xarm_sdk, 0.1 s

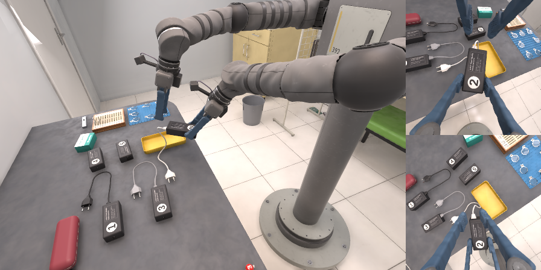R 736 -45 199, 31 -8 -95, -30 -95 -2, 32. L 639 -16 125, 59 -22 -78, -34 -94 1, 49. Camera 690 587 562, -12 -78 -61, -98 20 -7
right.set_servo_cartesian([735.5, -45.1, 199.2, -179.1, -18.8, -17.9])
right.set_gripper_position(218)
left.set_servo_cartesian([638.6, -15.9, 125.4, 179.4, -39.0, -19.7])
left.set_gripper_position(333)

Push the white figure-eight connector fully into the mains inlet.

right.set_servo_cartesian([735.4, -75.5, 221.6, -179.6, -11.0, -17.8])
left.set_servo_cartesian([673.5, -79.2, 102.1, 179.2, -33.7, -8.1])
left.set_gripper_position(266)
